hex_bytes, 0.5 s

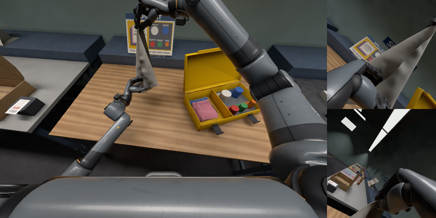R -97 162 511, -64 75 19, -72 -66 22, 0, tips 16 38 125, 24 50 125, 6 50 126, -14 43 56. L -96 407 457, 92 4 40, 39 11 -91, 30, tips 17 -23 124, 26 -70 125, 6 -70 125, -13 -40 66. Base. Head 0 55. Camera 655, 0 82 57, 100 0 0

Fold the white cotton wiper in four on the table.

800800800800800800FFF8008008008008008008008008008008008007D87EF7FF800800800E817FF7738007EC8A2801800884805800800800800800800800800
